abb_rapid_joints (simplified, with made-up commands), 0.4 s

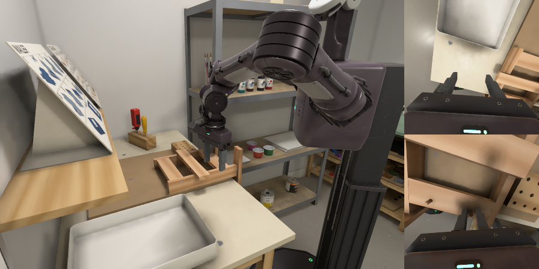R joints 103 30 -121 94 -67 9 93, 498 -162 91, -2 -3 -100, 87 -50 0, 20. L joints 131 46 -125 123 -72 21 32, 408 197 217, 0 -1 -100, 77 -64 0, 66. Torso joints 739. Base. Camera 295 861 574, 21 -91 -36, -97 -22 -1
T_ROB_R: MoveAbsJ [103.3,30.2,-120.8,94.4,-67.0,9.4,92.6], v10, fine, tool0;
T_ROB_R: g_MoveTo 19.9;
T_ROB_L: MoveAbsJ [130.8,46.3,-125.4,122.9,-71.5,20.5,31.9], v10, fine, tool0;
T_ROB_L: g_MoveTo 66.4;
Set_torso [738.5];
Set_base [0.0,0.0,0.0];

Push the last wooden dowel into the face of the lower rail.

T_ROB_R: MoveAbsJ [104.4,30.8,-120.2,95.3,-68.0,10.0,92.8], v30, fine, tool0;
T_ROB_L: MoveAbsJ [130.9,46.3,-125.4,123.0,-71.5,20.5,32.0], v10, fine, tool0;
Set_base [0.2,-0.1,0.0];
